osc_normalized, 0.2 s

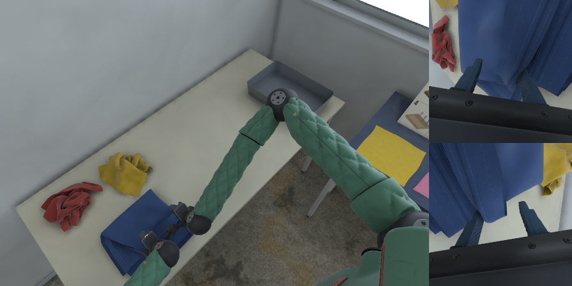R 718 46 84, 68 3 -74, 74 3 68, 60. L 711 197 88, 67 3 -74, -74 -3 -67, 60. Base. Camera 271 263 1219, 42 -41 -81, -71 -71 -1

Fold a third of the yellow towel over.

[-0.023, 0.001, 0.059, 0.000, 0.000, 0.000, -0.09, -0.023, -0.004, 0.052, 0.000, 0.000, 0.000, -0.08, 0.000, 0.000, 0.000]
